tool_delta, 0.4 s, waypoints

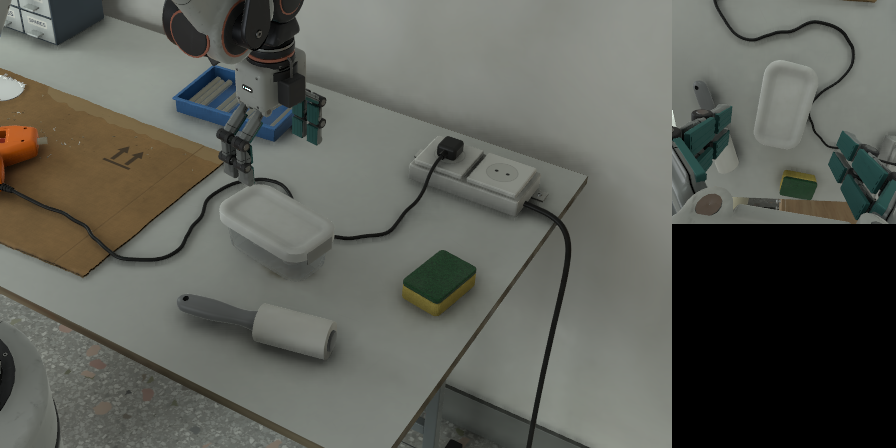R -74 815 1162, 1 100 -1, 66 0 75, 120. Camera 985, 1 62 78, 100 -1 0

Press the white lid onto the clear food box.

done
